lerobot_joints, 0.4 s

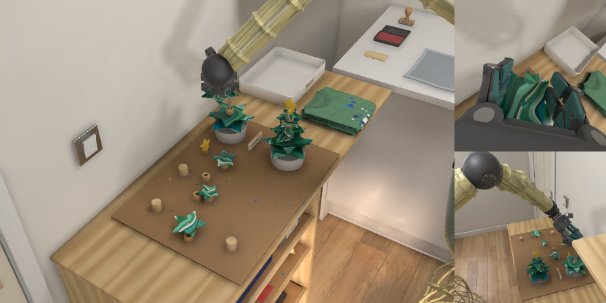R joints 122 -3 29 84 94 66 129, 913 -88 237, 43 -61 -66, -82 -58 0, 66. Torso joints 804. Camera 98 1034 1151, 44 -62 -65, -83 -56 -3
{"j1.pos": 122.2, "j2.pos": -2.8, "j3.pos": 28.7, "j4.pos": 83.7, "j5.pos": 93.7, "j6.pos": 66.4, "j7.pos": 128.7, "grip.pos": 59, "t1.pos": 804.1}

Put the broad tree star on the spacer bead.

{"j1.pos": 119.5, "j2.pos": -3.2, "j3.pos": 28.3, "j4.pos": 76.4, "j5.pos": 103.2, "j6.pos": 76.2, "j7.pos": 132.1, "grip.pos": 54, "t1.pos": 804.6}
